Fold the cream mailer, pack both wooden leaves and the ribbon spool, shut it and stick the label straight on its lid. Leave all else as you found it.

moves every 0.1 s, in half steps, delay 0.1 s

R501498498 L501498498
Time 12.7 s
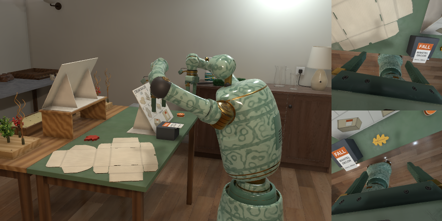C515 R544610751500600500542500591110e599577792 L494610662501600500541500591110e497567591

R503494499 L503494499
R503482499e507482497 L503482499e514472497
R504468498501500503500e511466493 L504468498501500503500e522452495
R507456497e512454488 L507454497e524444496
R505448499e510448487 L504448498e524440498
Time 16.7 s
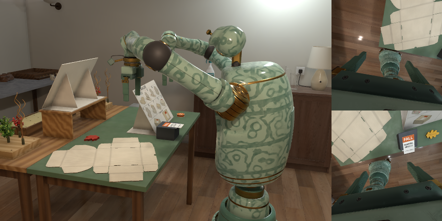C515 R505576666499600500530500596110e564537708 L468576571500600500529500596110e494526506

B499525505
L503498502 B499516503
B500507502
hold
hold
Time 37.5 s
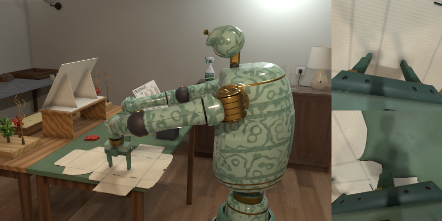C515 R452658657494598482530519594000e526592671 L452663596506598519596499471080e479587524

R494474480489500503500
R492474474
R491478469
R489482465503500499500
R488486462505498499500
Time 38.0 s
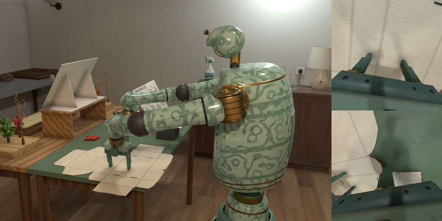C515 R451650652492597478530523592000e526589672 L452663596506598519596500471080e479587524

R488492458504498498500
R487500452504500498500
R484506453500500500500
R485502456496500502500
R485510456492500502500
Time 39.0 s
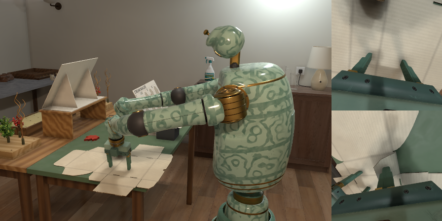C515 R443656630490595471529531591000e519592657 L452663596506598519596499471080e479587524

R496528488
R497522493
R499512497
R502502501
R504482509
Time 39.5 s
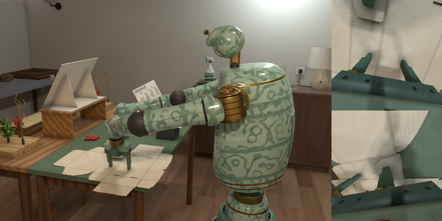C515 R443660628490595471529531590000e519594654 L452663596506598519596499471080e479587524

R506460520
R509452536
R514460546
R516474554e519484546
R523488558502496501540
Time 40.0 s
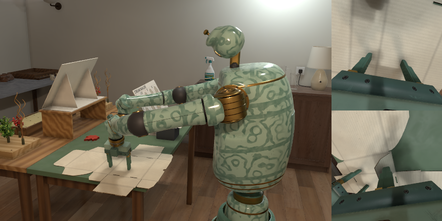C515 R446650638490595471529531591000e523590666 L452663596506598519596499471080e479587524

R546498563515472507540
R571504564529448513540
R583502544536438517540
R586498512538436518540
R578490468538436518534
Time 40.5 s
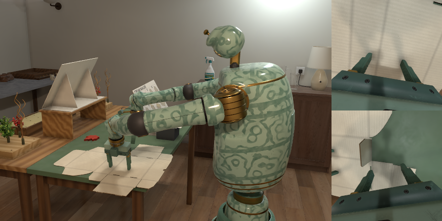C515 R465649650484598492483505598086e538590686 L452663596506598519596499471080e479587524

R567484428536436517500
R563480407537436516500
R566480399539436517500
R570480393538436518500
R571488391536436517500
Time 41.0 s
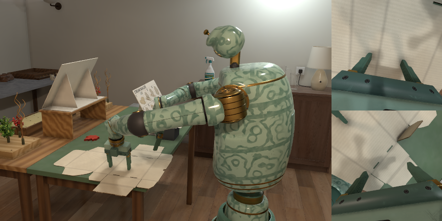C515 R483645629467594512437469572110e538589686 L452663596506598519596499471080e479587524

R568514396538436518500
R560538408535442519500
R537530443520464510500
R511510481506488501500
hold
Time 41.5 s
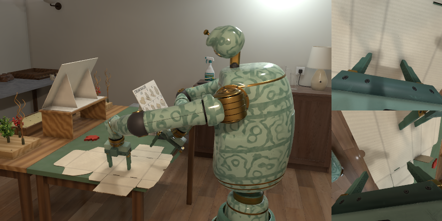C515 R497649607448584517420445526110e527595670 L452663596506598519596499471080e479587524

hold
hold
R502518501502496508500
R502536504504492516500
R494538506503494514500
R484532507
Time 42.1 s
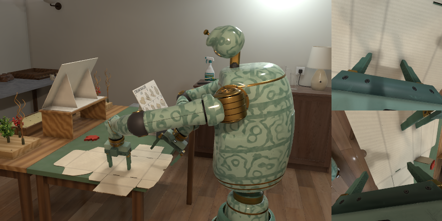C515 R497654608441579517424439522110e529600670 L452663596506598519596499471080e479587524

R477520507
R475504506e493486503
R482486506
R491470504
R486458503
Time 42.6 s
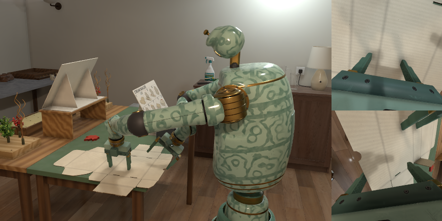C515 R493657609441579517424438521110e529598671 L451663596506598519596500471080e479587524

R481452505
R473452507
R464456509498502499500
R455468512495502485500
R450482514492502471500
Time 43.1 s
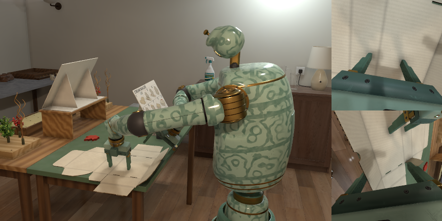C515 R488645611442580516423439521110e527590673 L451663597506598519596500471080e479587524

R447494514490502466500
R446502516489500465500
R447512514489500465500
R450520514489502468500
R455528512492502471500
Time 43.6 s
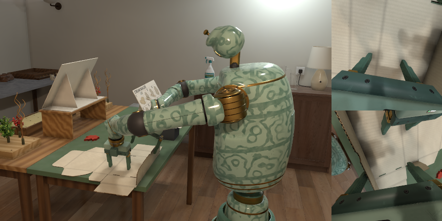C515 R473645615474596507407473526110e524585671 L451663597506598520596500471080e479587524

R459534513493500477500
R468534511496500484500
R478530510498500492500
R485522505499500497500
R490518505
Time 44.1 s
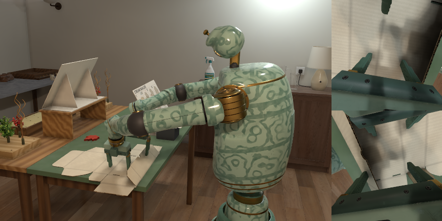C515 R465652617492600502404492527110e521588665 L451663597506598520596500471080e479587524

R492516505
R498510503 L503512499500500500500
R512490500504500509500
R529472494504500512500
R544466489505500515500
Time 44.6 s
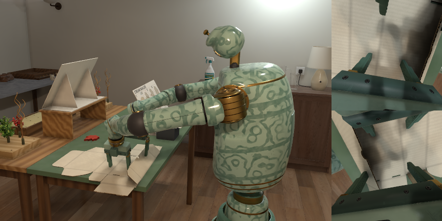C515 R465652617492600502404491527110e522588665 L451663597506598520596499471080e479587524

R552466487506500513460
R560456497501500505460
R570446512498502496464
R588464525498502492500
R603488530499500490500
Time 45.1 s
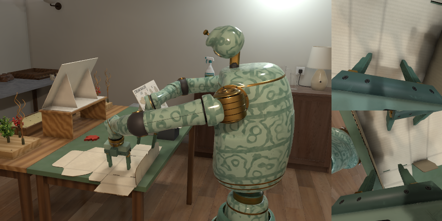C515 R483639617485599503405485527063e528579679 L451663597506598520596500471080e479587524

R611498532499500490500
R613502534497500489500
R609510529497500489500
R601518522499500490500
R564512511
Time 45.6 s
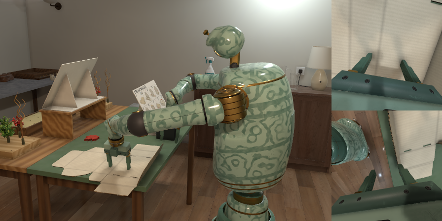C515 R509640625492600502404492527063e540578691 L451663597506598520596500471080e479587524

R523504505
R504500500499500497500
hold
hold
R482534510504498509500
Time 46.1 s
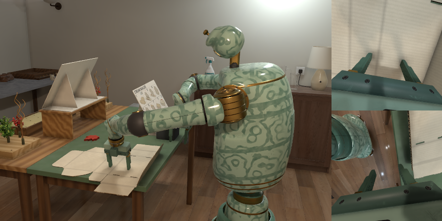C515 R518641626495600501404494527063e544578693 L451663597506598520596500471080e479587524

R464566518506496520500
R467578515507498527500
R474572512507498530500
R469538521506498520500
R458502531502500508500
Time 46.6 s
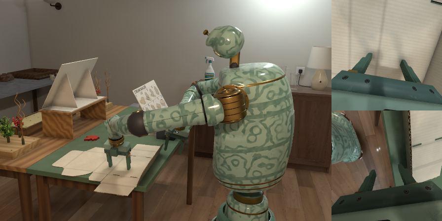C515 R510658630475597507406474524063e549591693 L451663597506598520596500471080e479587524

R448484524
R441482509
R439482489
R443484470
R455488454
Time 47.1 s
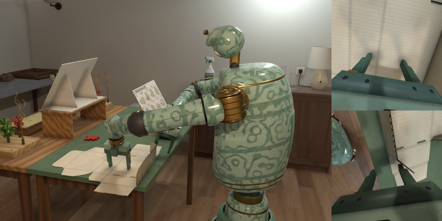C515 R494654632474596507407473525062e542588689 L451663597506598520596500471080e479587524

R470494445
R488500443
R498502450500500500460
R494502468500500500460
R487498487500500500465
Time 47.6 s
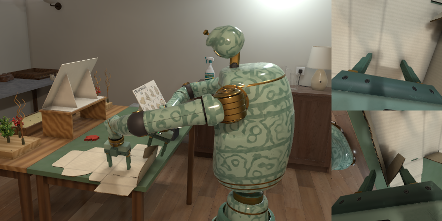C515 R489653620474596507407473525051e533589681 L451663597506598520596500471080e479587524

R490498497
hold
R498498499499500502500
R496498500499500502524
R487496502
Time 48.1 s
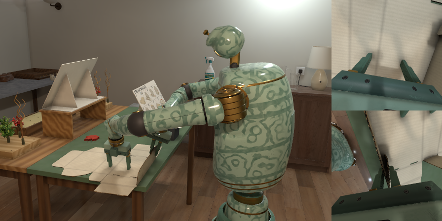C515 R488653618474596507407473525017e531589679 L451663597506598520596500471080e479587524

R484494507500500500531
R505494519
R527496533
R530500546
R522502553
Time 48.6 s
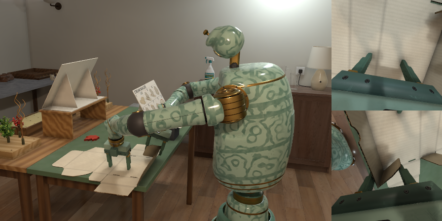C515 R488652622473596507407472525062e534588682 L451663597506598520596500471080e479587524

R510500534
hold
hold
hold
hold
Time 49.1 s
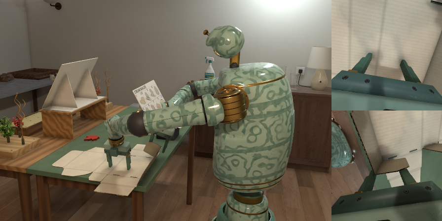C515 R491652629473596507407472525062e540587688 L451663597506598520596500471080e479587524

R497448498493500496518 L507454497498498503482
R488402488489498491500 L510400495494498506500e483428478
R462416463487498490500 L522380483491498506500
R433454433486498489500 L542400465491498504500
R416480419485498486500 L565444439491498504500
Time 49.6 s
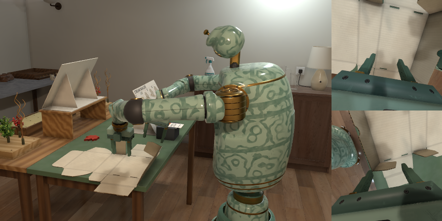C515 R483636621480598497405482526080e532578683 L457641593502599514596502472062e476571517

R416500419486498489500 L588484417491498504500
R433538433485500491500 L602500410492498502500
R454574453485500491500 L605502407492498502500
R477602477485498491500 L602504410491498504500
R494610494486498492500 L600506409489500503500
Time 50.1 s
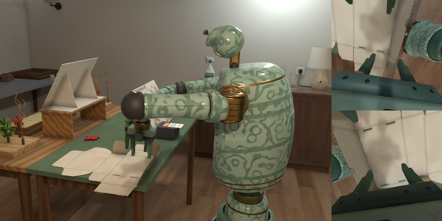C515 R467650606493598483403497526080e522589665 L483639569496600508596506474062e478564496

R503578499 L602514412489500503500
R503540502 L595518424492498502500
R502522501 L559512454493498500500
R502516501 L522506483
hold
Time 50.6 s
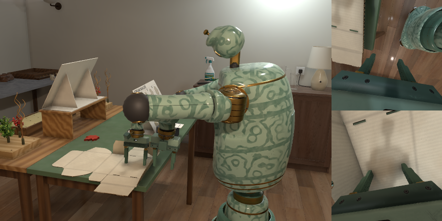C515 R467661606494598480403499526080e524596663 L501642554494600502596506474062e480564489

R502512501
hold
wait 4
L498500499
hold
hold
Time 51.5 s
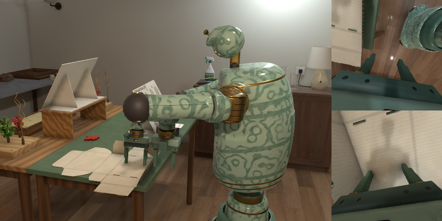C515 R467661606494598480403499526080e524596663 L501642554495600501596505474062e480564489

hold
R502514501 L484540504504498509500
R502516501 L469580509506496520500
L464586509507498527500
L465572507507500530500
L459532498506500520500
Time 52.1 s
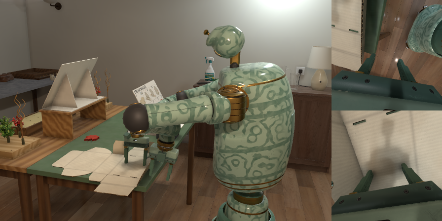C515 R467661606494598480403499526080e524596663 L495658555479598505595521476062e480578492

L449492492
L443474505
L444472522
L455476540
L468478553e484478549
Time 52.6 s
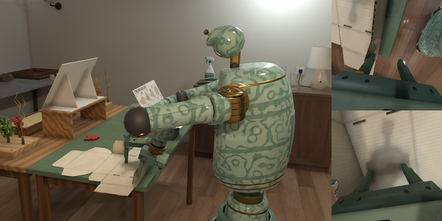C515 R467661606494598480403499526080e524596663 L483656557473596507593527477061e480574489

L484484561
L499492563
L513500555
L522506544502500501460
L512508531502500501460
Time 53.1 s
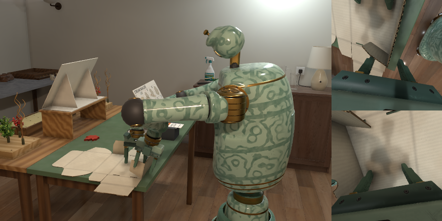C515 R467661606494598480403499526080e524596663 L480653573473596506593527477059e476572507

L499508518500500500472
hold
L499502502
L500502500500500500497
L497500501500500500524
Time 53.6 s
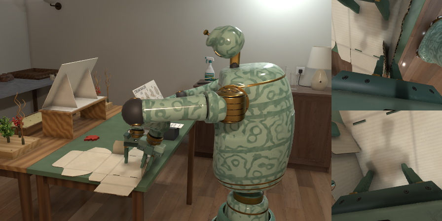C515 R467661606494598480403499526080e524596664 L481654576473596507593528477016e476573509

L489496503
L481490500500500500540
L490488482
L503490460
L502496447
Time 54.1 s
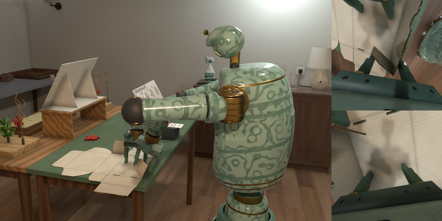C515 R467661606494598480403499526080e524596664 L479653575473596506593528477062e476571507

L489492444
L473462460
L455434477499500497500
L427450489497500493500
L400480491496500488460
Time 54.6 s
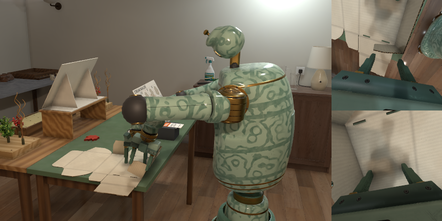C515 R467661606494598480403499526080e524596663 L472643563474596507593527477062e479564492

L388498488496500484460
L388502488496500484460
L391506490494500482478
L393512491495500481500
L401526494496500484500
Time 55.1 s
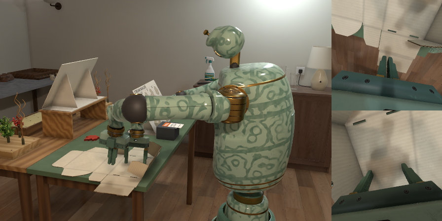C515 R467661606494598480403499526080e524596664 L445642560488599502596512476000e478566495

L411540493497500486500
L441566497496500491500
L477592500
L497580501
L501544503
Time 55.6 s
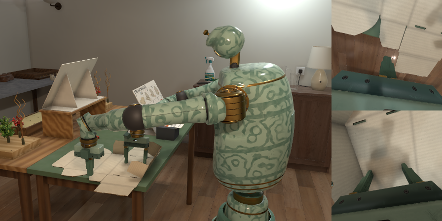C515 R467661606494598480403499526080e524596664 L426657559501600500597499476000e477580513

L500522504
L500514507
L503508514
L505502519
L504500516e500494512
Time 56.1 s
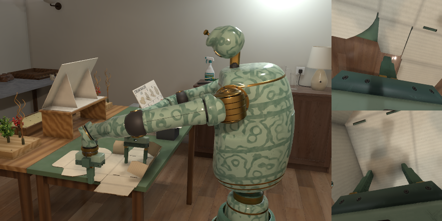C515 R467661606494598480403499526080e524596664 L426664561500600500597500476000e478584517

Le500492507
hold
hold
L501500505
L500498507503500499500
L500492507511500497500
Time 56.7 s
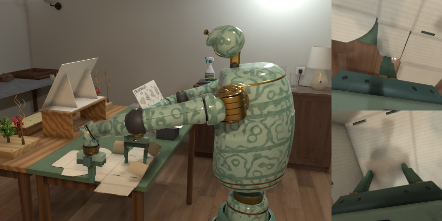C515 R467661606494598480403499526080e524596663 L427664562500600499597500476000e478583518

L502486508519500495500
L502484508522500495500
L501484505522500495500
L501482503518500494500
L500478504512500496500
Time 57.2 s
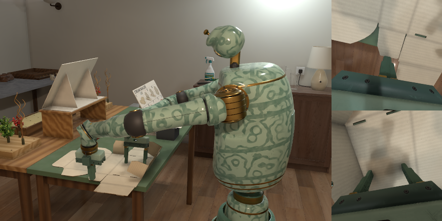C515 R467661606494598480403499526080e524596663 L427660564503599515597500476000e477583511

L501474510511500497500
L503474511508500498500
L504476516
L504478521
L504482524497500501500
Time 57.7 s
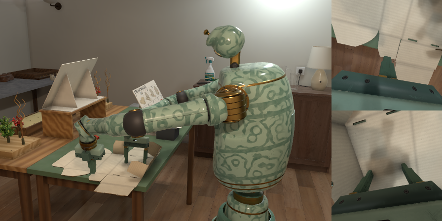C515 R467661606494598480403499526080e524596663 L428653567505597523597500476000e477580508

L506484525495500501500
L507488530493500500500
L509492536495500501500
L510498541500500500500
L510502546
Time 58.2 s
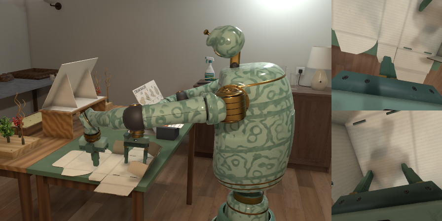C515 R467661606494598480403499526080e524596663 L430649575504598519597500476000e477579515

L510510546508500498500
L510518546513500498500e503512523
L508526540514500497500
L507530535511500497500
L507534527508500498500
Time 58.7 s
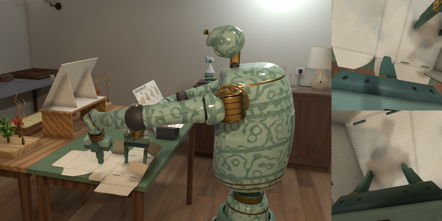C515 R467661606494598480403499526080e524596663 L433653586506596527597500476000e478582522

L504532521
L502528513
L502522508
L501514503
L498500499
